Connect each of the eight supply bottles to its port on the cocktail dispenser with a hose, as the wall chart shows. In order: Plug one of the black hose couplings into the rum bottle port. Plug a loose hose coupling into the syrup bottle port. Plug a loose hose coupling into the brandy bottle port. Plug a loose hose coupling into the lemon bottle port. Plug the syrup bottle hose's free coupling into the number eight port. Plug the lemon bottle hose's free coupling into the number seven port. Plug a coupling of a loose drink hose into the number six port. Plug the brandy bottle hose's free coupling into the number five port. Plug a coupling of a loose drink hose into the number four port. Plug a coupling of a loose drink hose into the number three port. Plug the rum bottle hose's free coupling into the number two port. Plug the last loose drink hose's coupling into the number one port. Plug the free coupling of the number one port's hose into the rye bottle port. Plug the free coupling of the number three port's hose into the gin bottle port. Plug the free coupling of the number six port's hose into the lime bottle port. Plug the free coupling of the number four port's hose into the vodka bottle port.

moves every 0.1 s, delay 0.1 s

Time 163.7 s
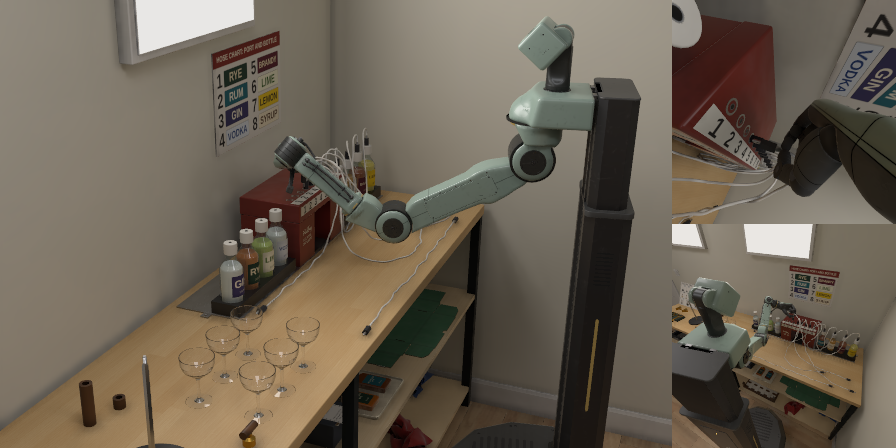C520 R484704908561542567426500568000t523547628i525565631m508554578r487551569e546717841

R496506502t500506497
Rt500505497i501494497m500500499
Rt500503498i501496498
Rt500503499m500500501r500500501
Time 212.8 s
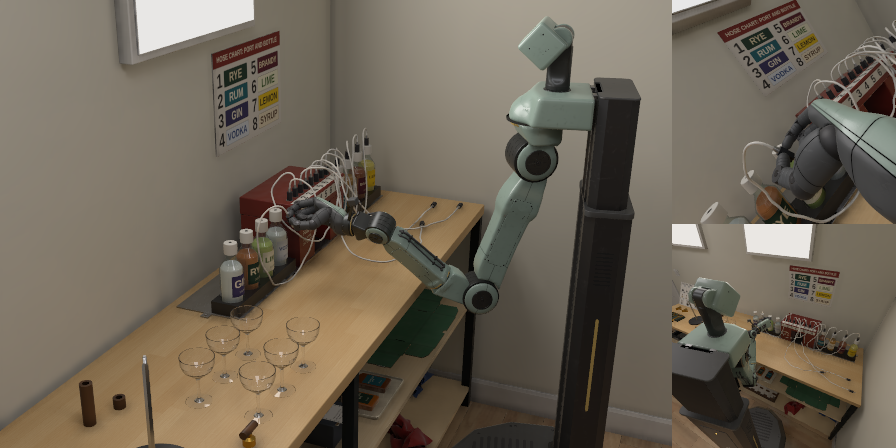C520 R472717838403519484480481596002t522541629i524570631m508554575r487552567e603766826

R460488481492505511500t500506497i501493496
R465492485492505511500t500507496i501492495
R471497489492504510500t501508496i502491495
R477500493492504509500t501510496i502490494
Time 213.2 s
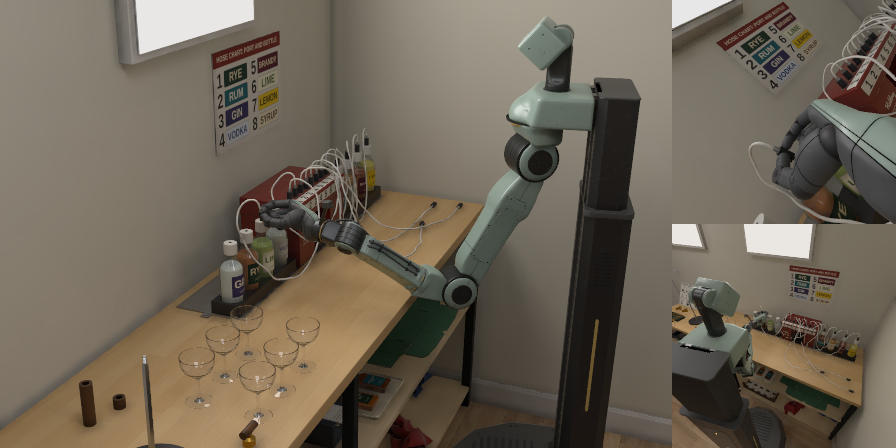C520 R454711830400500491491490599002t522541628i524569631m508554575r487552567e588759820

R484504497493503509500t501509496
R489507499495503508500t500505498i501494496
R494505500497502504500t500504498i501495497
hold
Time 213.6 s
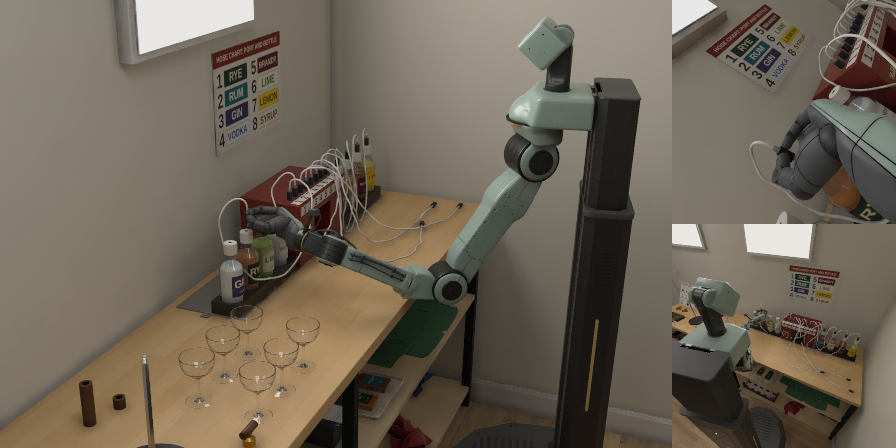C520 R446712828401486496496499600002t523541628i525569631m508554575r487552567e581755817

hold
hold
hold
hold
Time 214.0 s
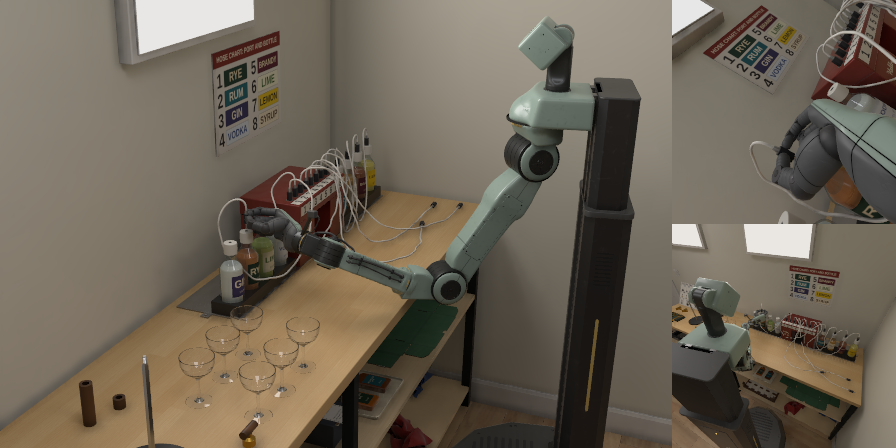C520 R445712828401485497497500600002t523541628i525569631m508554575r487552567e581755817

R499503501
R498506502499500501500
R499507502
R500506501
R500505500
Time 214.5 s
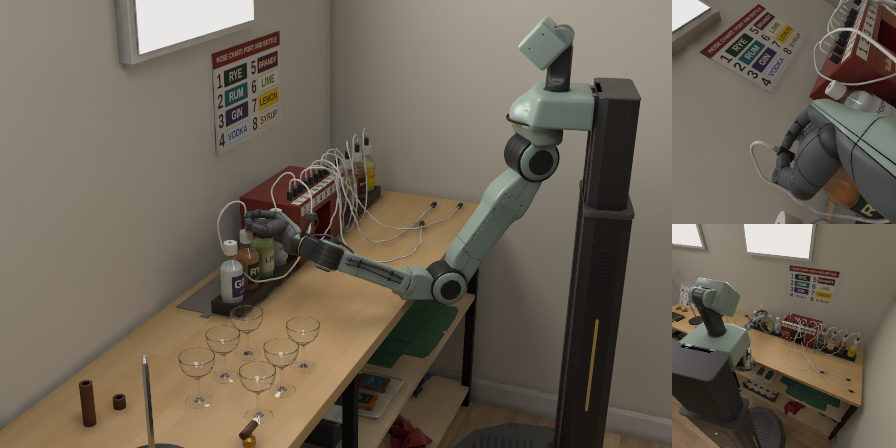C520 R445714829401484497497501600002t523541628i525569631m508554575r487552567e581755817

R500505500
hold
hold
Rt500506497i501493496
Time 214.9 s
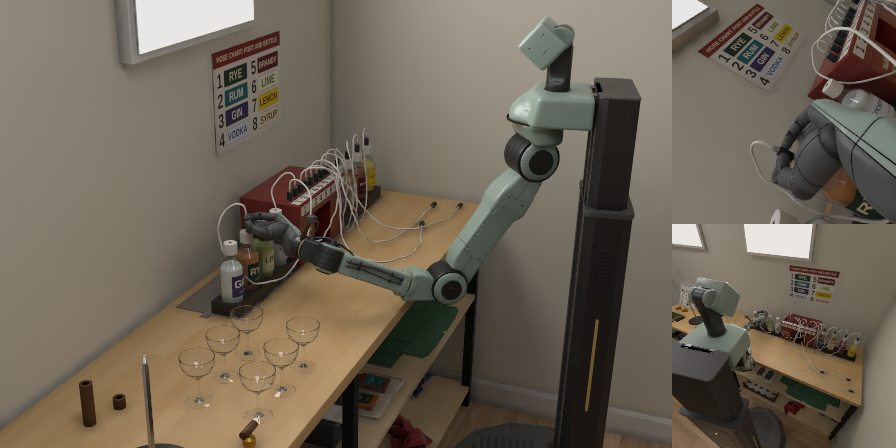C520 R445716829401484497497501600002t523541628i525569631m508554575r487552567e581755817

Rt500507497i501492495
R500502500t500510496i502489494m500500501r500500501
R500505500t501518491i503483489m500500502
R500508500t502523487i505478485m500500501
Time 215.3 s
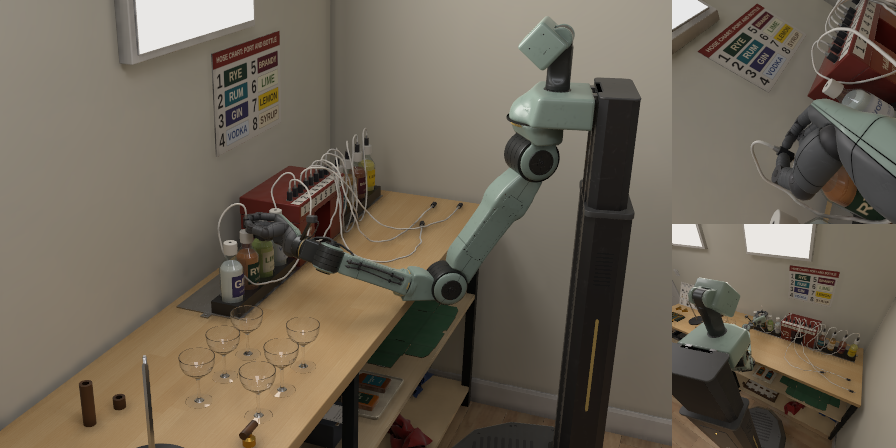C520 R445716829401484497497501600002t523541628i524569631m508554575r487552567e581755817

R500511500t502523486
R499514500t502525486i503477484
R499515500m500500499
R499518499r500500499
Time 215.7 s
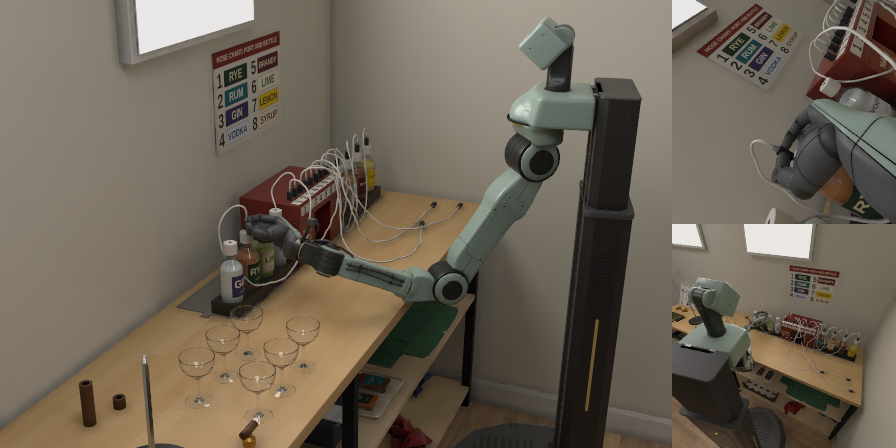C520 R445718829401483497497501600001t524542629i525569631m508554576r487552568e582755818

R499517499
R499516499
hold
hold
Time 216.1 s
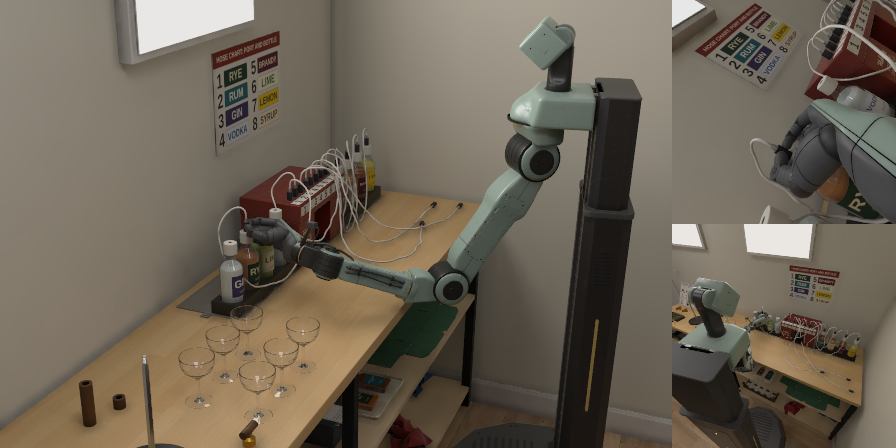C520 R445720829401483497497501600000t526542630i524569631m508554576r487552567e582756818

R499508500
R499504500
R499500499
R500498499t500519489i504481489
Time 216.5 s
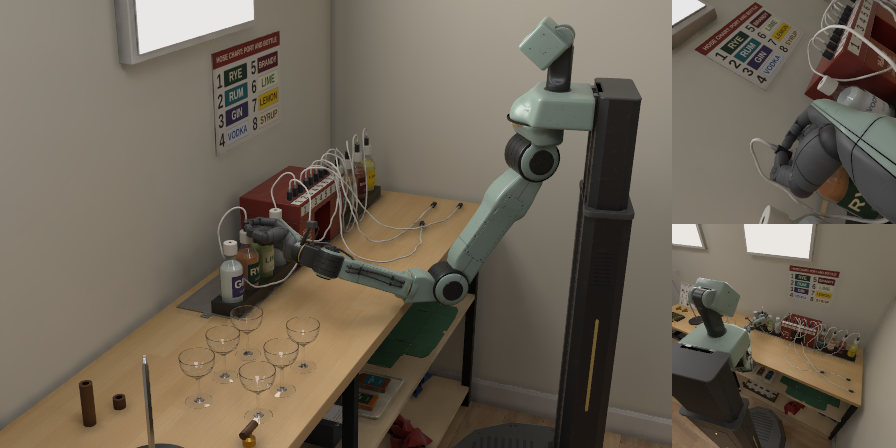C520 R445720829401485497497501600000t526542630i524569631m508554576r487552567e582756818

R500497500t500507497i501493497
Rt501500500i500499500
Rt501499500i500501500
Rt501499500
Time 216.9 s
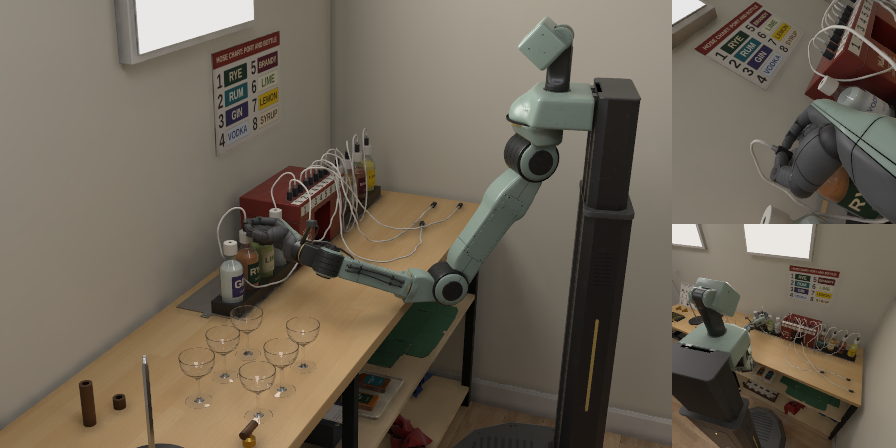C520 R445719829401484497497501600002t525541630i524570632m508554576r487552567e582756818

Rt501499499i500501499
Rt500497500i499503500
Rt499495499i499506499m500499504r500499504
Rt497495500m500499507r500498506
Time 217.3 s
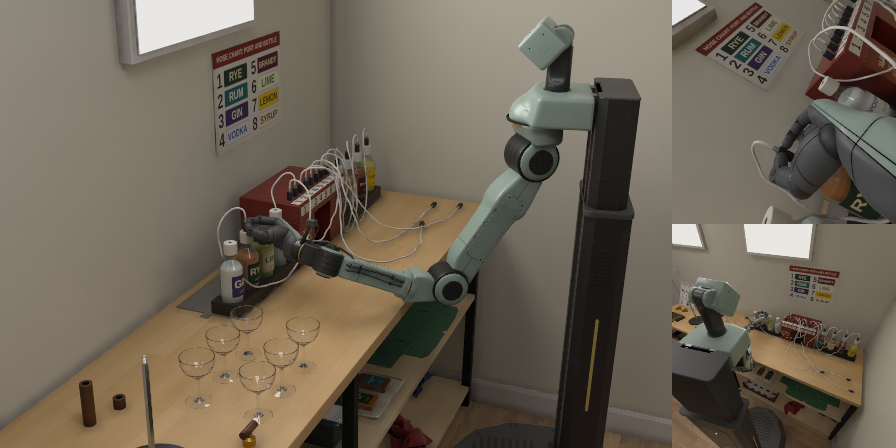C520 R445719829401484497497501600005t526539629i524572631m508554576r487552567e582756818

Rt497499499i500502499m500500507r500499506
Rm500500507r500499507
Ri500499500m500500506r500499506
Rm500499506r500499505
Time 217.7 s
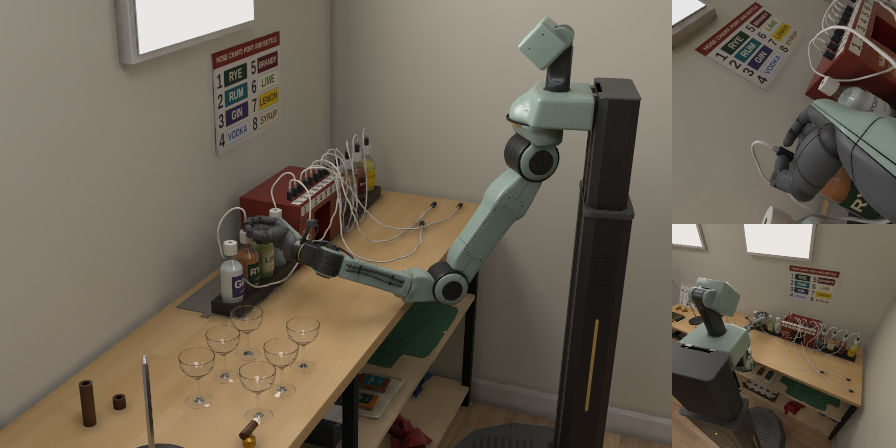C520 R445719829401484497497501600008t523537629i524576630m508553585r487550576e582756818

Rm500500503r500499503
Rm500500503
hold
R502500500t500498500i500502500
R513498500500500499500t499497500i499503500m500500502
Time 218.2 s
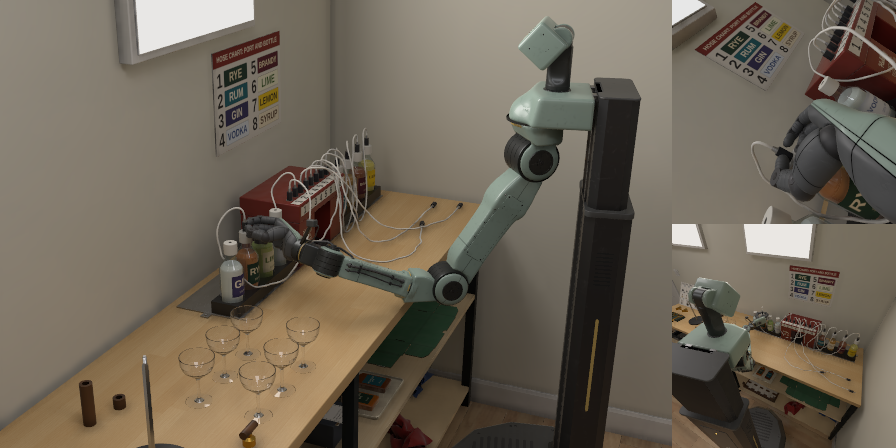C520 R445719829401484497497501600007t523537628i524575630m508552589r487548580e582756818

R523494501501500497500i500503500
R522486502503500492500m499500500
R514480502504500487500m500500499
R510475503505500485500
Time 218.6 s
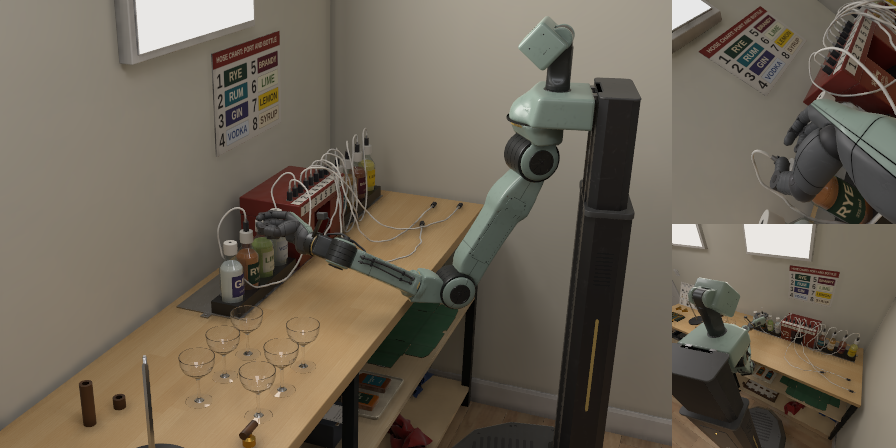C520 R454714829400496497497498600012t522535628i524579630m508552590r487548580e587758818

R510470506505499485500
R512466510506498485500
R516464515507497485500
R519464521507496485500
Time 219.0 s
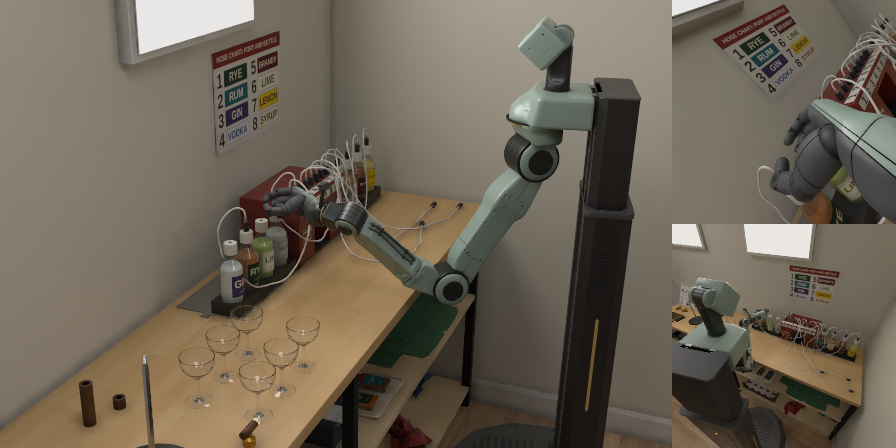C520 R458703832402517495494492599012t522535628i524579630m508552590r487548580e582756818

R522467529507496485500
R526471535508496486500
R529477539508496487500
R530484541508496488500
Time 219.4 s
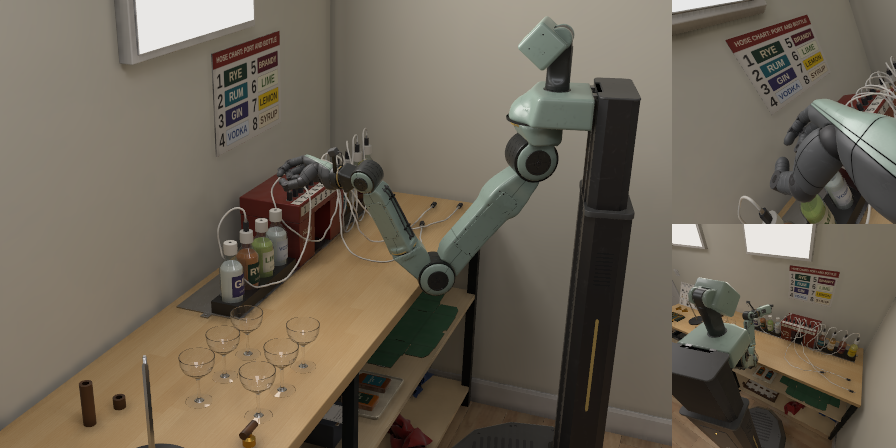C520 R471689848409540492484482597012t522535628i524579630m508552590r487548580e573750826

R530490542507496489500
R531494542506496490500
R531498542506496491500
R532501542506496491500
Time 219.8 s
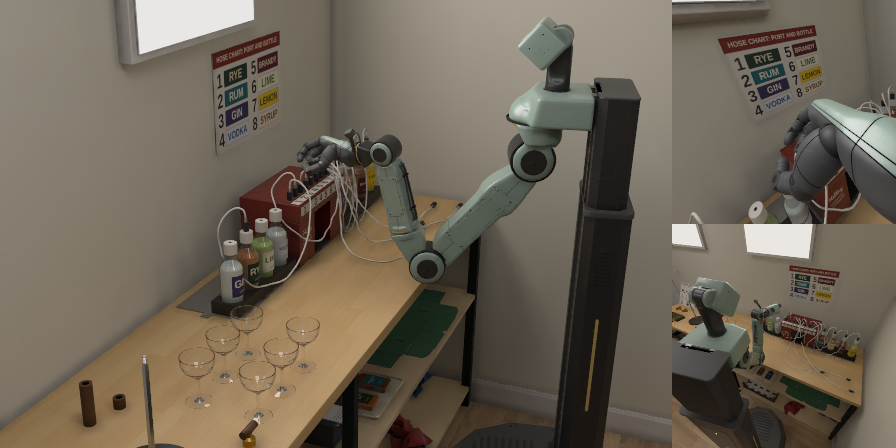C520 R483687864416553491475477594012t522535628i524579630m508552590r487548580e570748836

R532504542506496491500
R532506542506497492500
R532507541506497492500
R532508540506497492500
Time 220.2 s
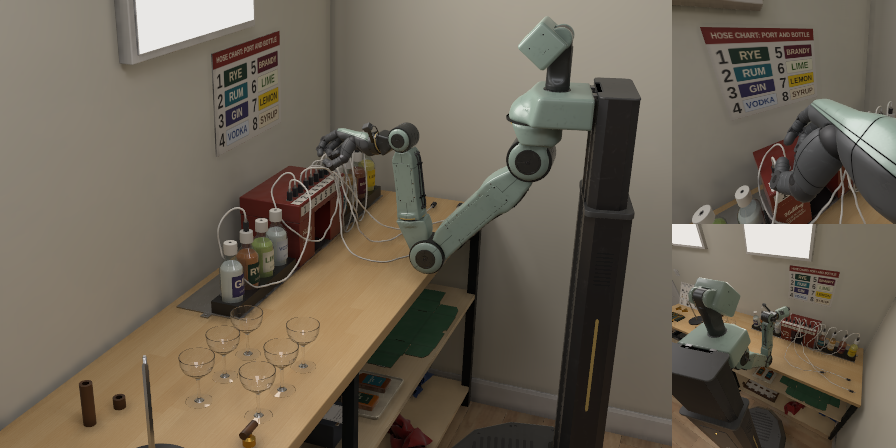C520 R500690884424565492466471589012t522535628i524579630m508552590r487548580e575748855

R532510540505497493500
R532512540505496493500
R533512539505496493500
R533513538505497493500
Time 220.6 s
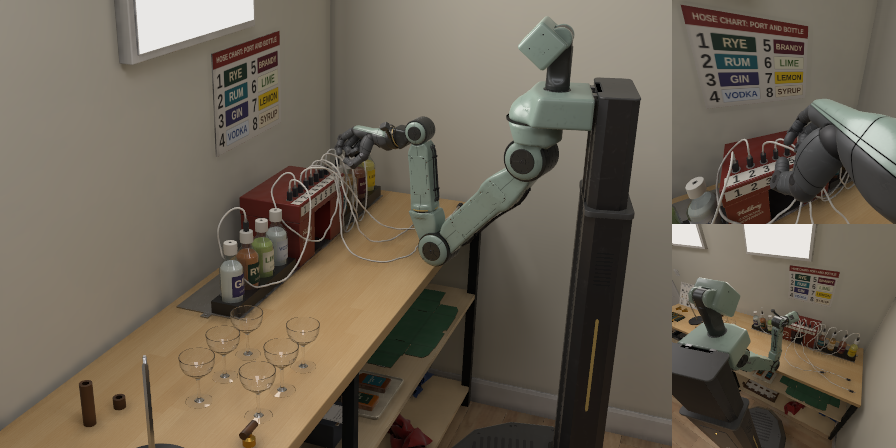C520 R515695902432573494458468585012t522535628i524579630m508552590r487548580e585749869

R533514538506497492500
R533514537506497492500
R534514537505497493500
R534515537505497493500
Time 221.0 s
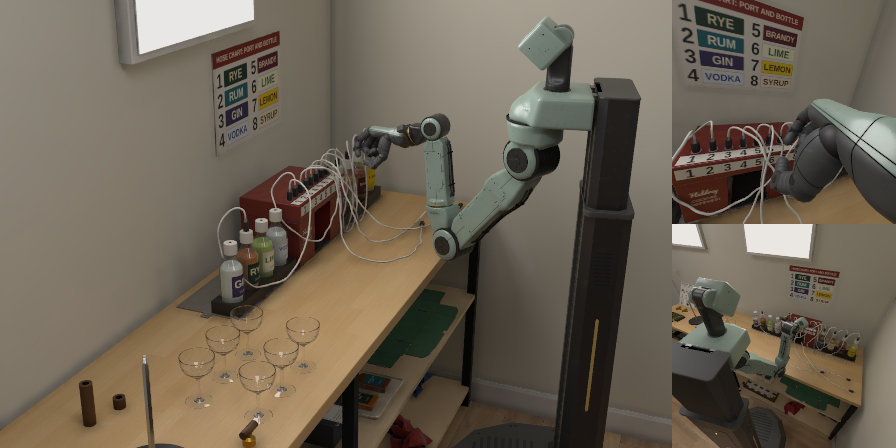C520 R528701916440580497451466580012t522535628i524579630m508552590r487548580e594750877

R534516536506497492500
R534515535506497492500
R534515535506496492500
R535516535506496492500
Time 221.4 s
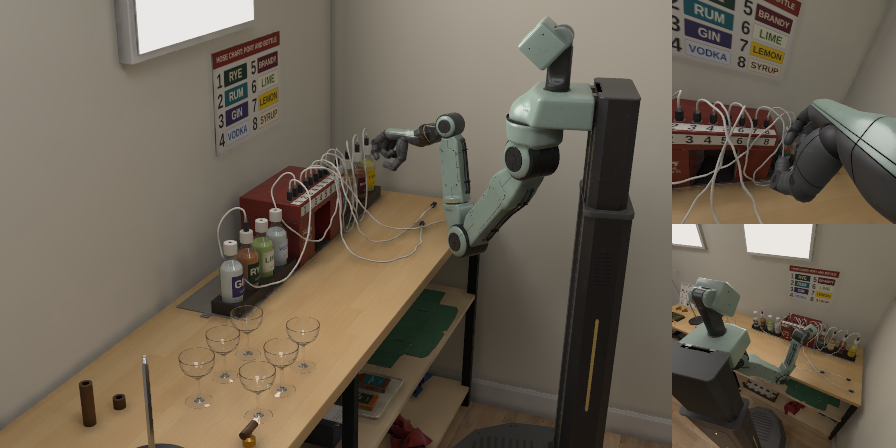C520 R543708932450586501443466574012t522535628i524579630m508552590r487548580e605750884

R535516535506497491500
R535516534506497491500
R535516533506497491500
R535516534506497491500
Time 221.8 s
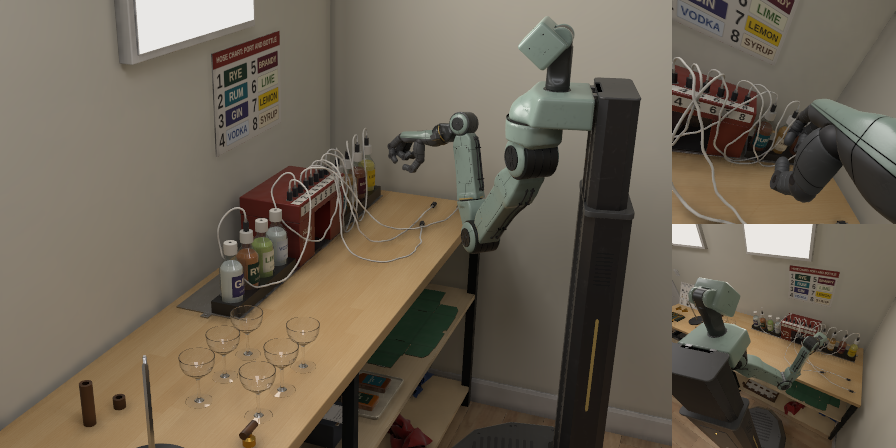C520 R560715948461592506434468568012t522535628i524579630m508552590r487548580e615750889

R535517534506497491500
R535517534506497491500
R534518534506497490500
R533518534506497490500
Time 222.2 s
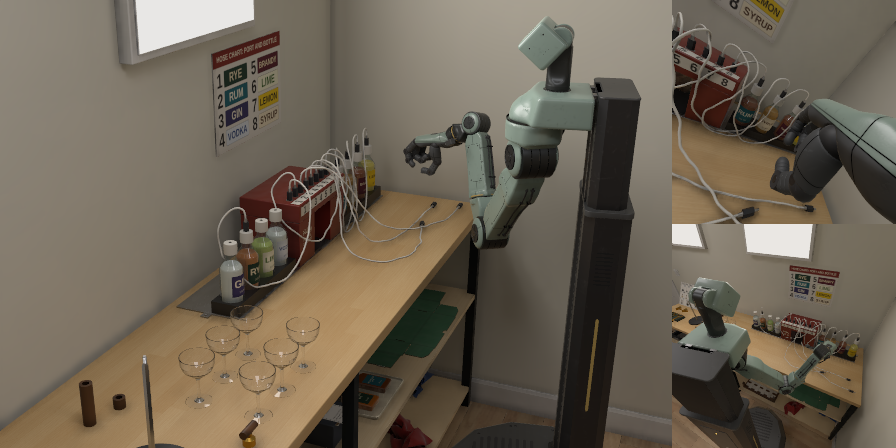C520 R576723963473596513426471561012t522535628i524579630m508552590r487548580e623749893

R533519534506497491500
R533520534506497491500
R532521534506497490500
R531522534506497490500
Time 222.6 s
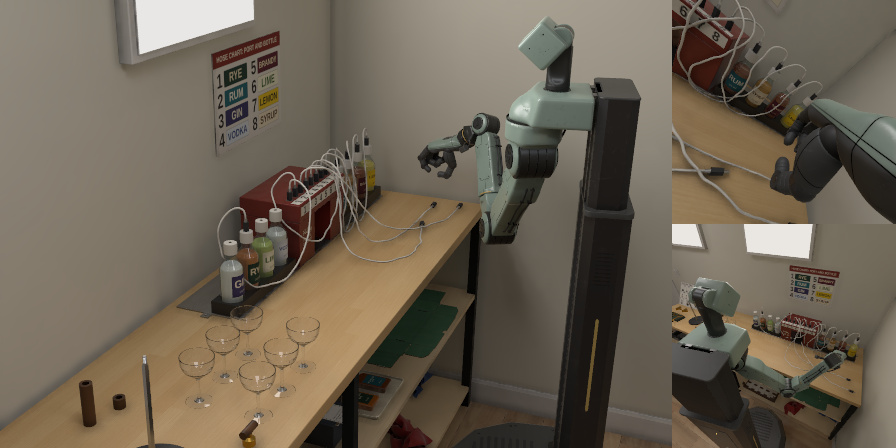C520 R593733980488597520419479554012t522535628i524579630m508552590r487548580e631746897

R530524534506497490500
R529525534506497490500
R528526533506497490500
R527528532507497490500
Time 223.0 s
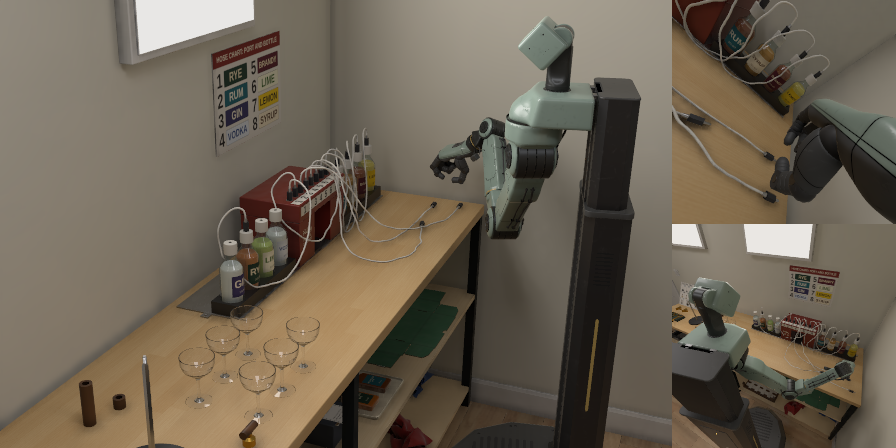C520 R605743994499596527414486549012t522535628i524579630m508552590r487548580e634744899

R525532532508496489500
R521532528508496488500
R514529519507496489500
R507522509506497491500
